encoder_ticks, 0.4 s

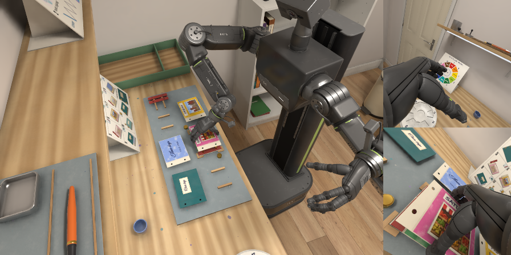R joints 109 13 -128 124 53 -73 129, 432 -27 43, 1 -3 -100, 99 -12 1, 81, tips 13 -18 99, 18 97 100, 3 96 102, -11 96 100, -24 89 85. L joints -10 65 69 123 78 -78 81, 397 456 410, 72 -56 -41, -64 -76 -8, 81, tips 13 10 103, 18 -89 104, 3 -90 105, -11 -90 102, -24 -88 86. Torso joints 636. Base. Camera 720 607 946, -22 -61 -76, -90 42 -7
3290,2191,594,3454,2647,1217,3510,81,13,-18,99,18,97,100,3,96,102,-11,96,100,-24,89,85,1930,2785,2833,3446,2941,1156,2964,81,13,10,103,18,-89,104,3,-90,105,-11,-90,102,-24,-88,86,636,0,0,2048

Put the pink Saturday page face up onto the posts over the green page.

3280,2184,593,3446,2640,1215,3515,81,11,-17,99,18,94,101,3,94,102,-11,94,101,-24,89,85,1930,2785,2833,3447,2941,1156,2964,81,13,10,103,18,-89,104,3,-89,105,-11,-90,102,-24,-88,86,636,0,0,2048
